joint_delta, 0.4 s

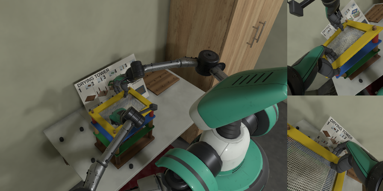R joints 97 23 -88 88 62 -79 67, 563 -2 282, -5 1 -100, 100 2 -5, 29, tips 15 26 123, 24 71 125, 6 70 125, -10 43 56, -22 42 51. L joints 80 62 -70 139 55 -82 64, 406 124 282, 6 -1 -100, -98 19 -6, 31, tips 14 -21 124, 23 -68 125, 5 -66 125, -10 -43 56, -22 -42 51. Torso joints 312. Base. Camera -112 528 1139, 49 -50 -71, -70 -71 2

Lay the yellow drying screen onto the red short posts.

R499499498500498500501521t501485501i500507500m500507500r500499505l500499504 L499500499499500500499522t501506500i500485500m501483500r500502509l501502505 B500500500
